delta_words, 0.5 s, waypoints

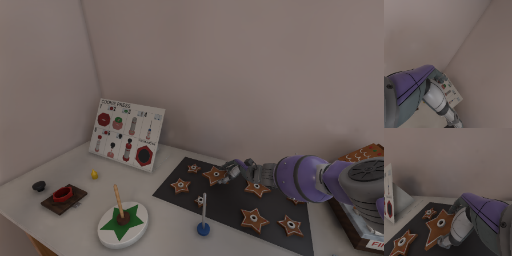R 119 493 578, -76 63 16, 20 0 98, 41, tips 15 8 124, 15 84 125, 6 44 67, -10 41 59. L -314 -46 259, 64 40 65, 71 0 -70, 96, tips 15 12 123, 21 -106 124, 4 -106 125, -13 -107 122. Base. Camera 548, 0 44 90, 100 0 0

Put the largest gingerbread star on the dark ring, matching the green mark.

R left 63 up 101 near 13 ccw 3 tipleft 3 close 15t501515499i501485499m500500496r500501498 L right 0 B500500500
